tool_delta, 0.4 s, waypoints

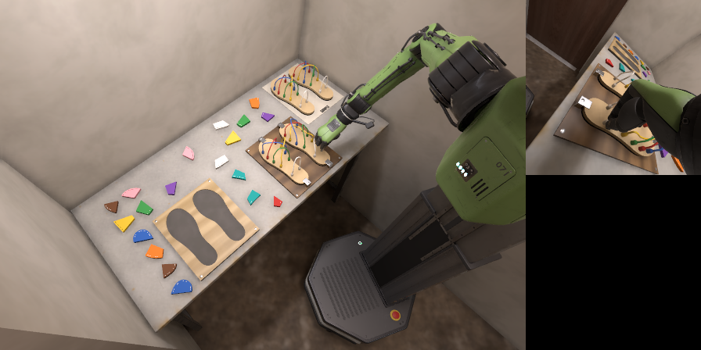R 243 1049 722, -13 99 8, -81 -6 -58, 0, tips 15 37 126, 17 51 125, 6 44 67, -10 42 59. Base. Camera 1105, 1 87 49, 100 -1 0

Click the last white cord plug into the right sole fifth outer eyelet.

R500498504501500502500t501513496i501492498m500501500r500500500 B500500500
